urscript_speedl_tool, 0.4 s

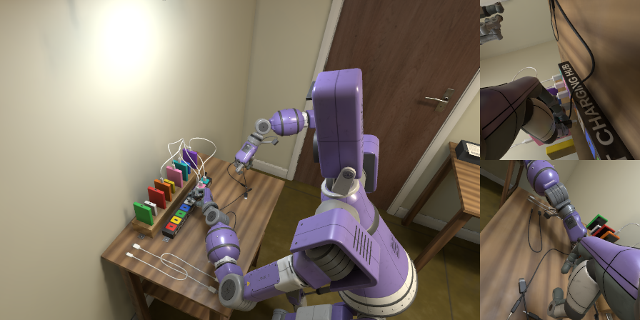R 94 929 969, -3 100 -2, -67 -4 -74, 16, tips 17 25 106, 17 69 108, 6 43 74, -10 40 66. L -130 981 848, -86 35 38, -39 6 -92, 2, tips 14 -37 124, 23 -54 126, 6 -54 126, -10 -44 55. Base. Camera 1049, 5 66 75, 100 -8 0

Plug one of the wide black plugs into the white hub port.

speedl(in_tool([0.000, 0.000, 0.000, 0.00, 0.00, 0.00]), a=5) # right
rq_move(211) # right
set_thumb([0.000, 0.000, 0.000]) # right
set_index([0.000, 0.000, 0.000]) # right
set_middle([0.000, 0.000, 0.000]) # right
set_ring([0.000, 0.000, 0.000]) # right
speedl(in_tool([0.020, 0.003, 0.005, 0.00, 0.00, 0.00]), a=5) # left
rq_move(255) # left
set_thumb([0.000, 0.000, 0.000]) # left
set_index([0.000, 0.000, 0.000]) # left
set_middle([0.000, 0.000, 0.000]) # left
set_ring([0.000, 0.000, 0.000]) # left
set_base([0.000, 0.000, 0.000])
